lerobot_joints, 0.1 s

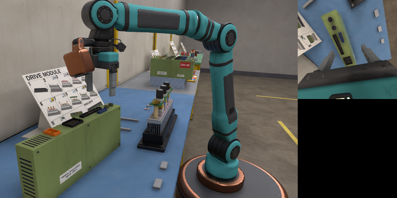R joints -45 11 79 0 90 -26, 564 493 257, 0 0 -100, -94 33 0, 84. Camera 297 1130 433, 16 -95 -28, -98 -18 4
{"j1.pos": -44.5, "j2.pos": 10.5, "j3.pos": 79.2, "j4.pos": -0.1, "j5.pos": 90.1, "j6.pos": -26.3, "grip.pos": 76}

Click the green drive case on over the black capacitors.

{"j1.pos": -45.3, "j2.pos": 16.5, "j3.pos": 72.6, "j4.pos": -0.3, "j5.pos": 90.6, "j6.pos": -29.5, "grip.pos": 76}
